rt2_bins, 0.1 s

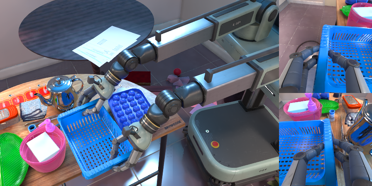R 876 87 799, 75 23 -62, 29 -96 0, 7, tips 0 -10 144, 12 23 146, -12 5 142. L 806 322 798, 73 22 -65, 29 -96 0, 9, tips 0 14 144, 12 -20 146, -12 -5 142. Camera 829 718 1472, -18 -69 -70, -97 26 -1

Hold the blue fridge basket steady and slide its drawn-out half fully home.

0 128 128 128 128 128 128 255 128 128 128 128 128 128 128 129 129 130 122 128 128 128 128 255 128 128 128 128 128 128 128 128 128
